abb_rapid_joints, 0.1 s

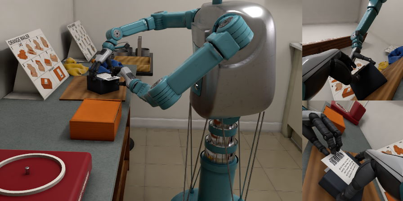R joints 87 58 -93 91 101 -43 -22, 545 -257 877, -5 6 -100, 67 74 1, 96, tips 15 -20 119, 21 112 121, 4 110 123. L joints 56 6 -97 82 -76 -45 125, 479 -191 888, 61 -67 -42, -28 31 -91, 24, tips 15 -28 125, 21 -66 125, 4 -66 125. Torso joints 273. Base. Camera 423 1317 1317, -7 -94 -33, -100 6 4
T_ROB_R: MoveAbsJ [87.4,58.2,-93.1,91.0,101.4,-42.7,-22.2], vmax, fine, tool0;
T_ROB_R: g_MoveTo 96.0;
T_ROB_R: Set_thumb [15.4,-19.9,119.1];
T_ROB_R: Set_index [20.9,112.1,120.5];
T_ROB_R: Set_middle [4.4,110.0,122.7];
T_ROB_L: MoveAbsJ [56.4,5.9,-97.4,82.2,-75.6,-45.4,124.8], vmax, fine, tool0;
T_ROB_L: g_MoveTo 23.6;
T_ROB_L: Set_thumb [15.3,-27.7,124.6];
T_ROB_L: Set_index [21.2,-66.3,125.3];
T_ROB_L: Set_middle [4.1,-66.4,124.9];
Set_torso [273.5];
Set_base [0.0,0.0,0.0];

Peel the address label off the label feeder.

T_ROB_R: MoveAbsJ [87.2,57.5,-92.7,89.8,103.0,-44.3,-25.9], vmax, fine, tool0;
T_ROB_R: Set_thumb [0.6,7.4,123.2];
T_ROB_R: Set_index [23.6,87.8,126.7];
T_ROB_R: Set_middle [6.2,99.1,124.0];
T_ROB_L: MoveAbsJ [56.7,4.0,-97.2,78.9,-76.4,-44.7,126.5], vmax, fine, tool0;
T_ROB_L: g_MoveTo 23.8;
T_ROB_L: Set_thumb [15.5,-27.7,124.6];
T_ROB_L: Set_index [21.2,-66.5,125.4];
T_ROB_L: Set_middle [4.1,-66.5,124.9];
